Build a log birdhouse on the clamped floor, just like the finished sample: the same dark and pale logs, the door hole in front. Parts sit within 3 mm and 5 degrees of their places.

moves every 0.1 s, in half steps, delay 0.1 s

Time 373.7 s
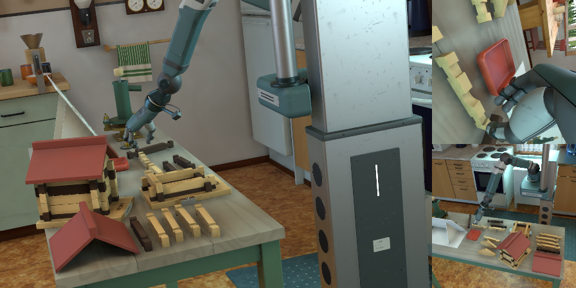C514 R426620762494584554404510473026t515526624i524567625m506567625e508498727

R495524549505500506500t500503501i500498500m500497500
R497534545504500505500t500502500m500498500
R502538529t500505499i499497500m500497499
R509532511t500502500i500499500m500499500
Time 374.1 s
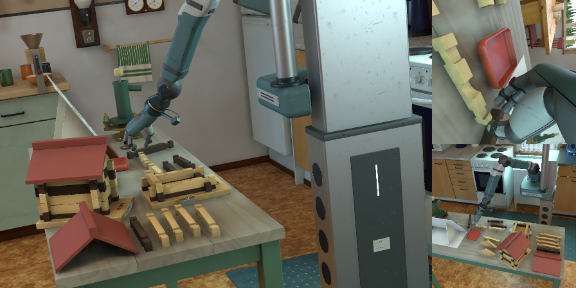C514 R424626768492583556404508474021t516529624i524565625m506565625e505505730

R513522500498498504500t500499500m500501500
R515516493m500501501
R514512492497498502500
R514508492
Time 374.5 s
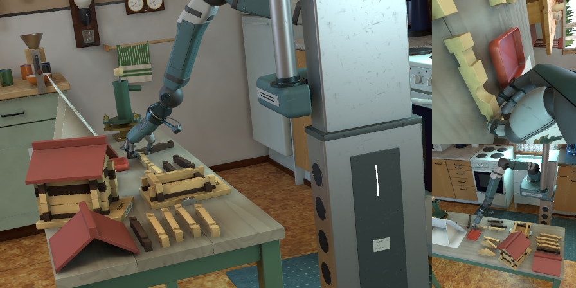C514 R425630765491583556404507474020t515529624i524564625m506565625e504507729

R514506492496498501500t500503501i500496500m500495500
R513504500
Rt500504500i500495500m500494499
Rt500505500i500495500m500494500
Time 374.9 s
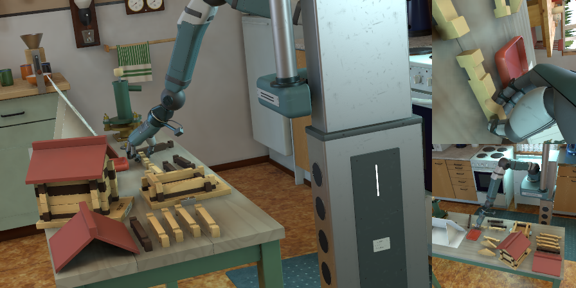C514 R426631762490583554404506473015t515531625i524561625m506561626e503506728

R507500512t500502500i500499500m500499500
Rt500506498i499499499m500499499
Rt501511497i499497499m500497498
Rt501512496i499496498m500495497
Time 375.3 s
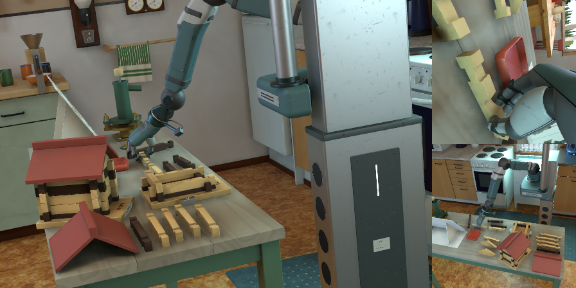C514 R426631762491584554404506473013t515532625i524561625m506560626e503506728

Rt501510497i499495498
Rt501511497i499494498m500494498
hold
Rm499494498
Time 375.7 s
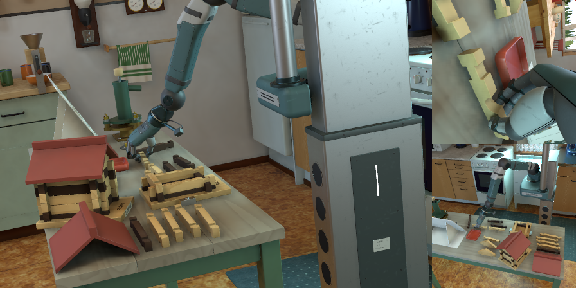C514 R426631762491584554404506473012t516533624i524560625m507560625e503506728

hold
hold
hold
R509500515
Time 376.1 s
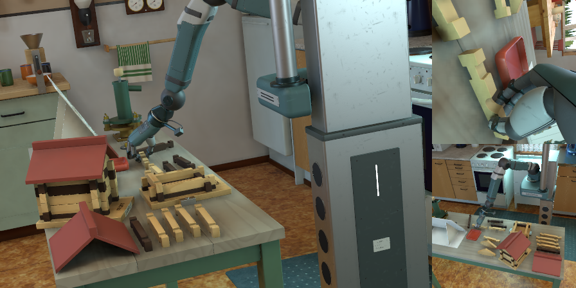C514 R426631762491583554404506473012t516533624i524560625m506559626e503506728

R512500519
R513500520500500500500
R512502521
R512502521
